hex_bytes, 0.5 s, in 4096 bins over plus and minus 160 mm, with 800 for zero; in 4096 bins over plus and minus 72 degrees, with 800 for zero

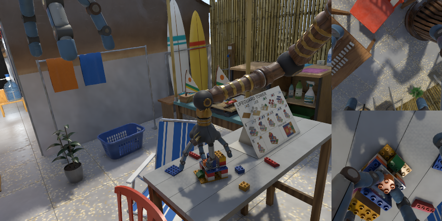R 127 561 877, 1 100 -1, -26 1 97, 24, tips 0 -21 177, 115 0 177, 0 23 178, -116 0 177. L -201 9 394, 0 100 0, 78 0 63, 195, tips 0 110 179, 110 0 179, 0 -110 179, -110 0 179. Base. Camera 642, -3 33 94, 100 10 0

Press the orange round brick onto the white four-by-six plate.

80B7FD79D800800800DC68006D789C8008008007F39A08FA800800800802801801800800800000800800800800800800800800800800800800800800800
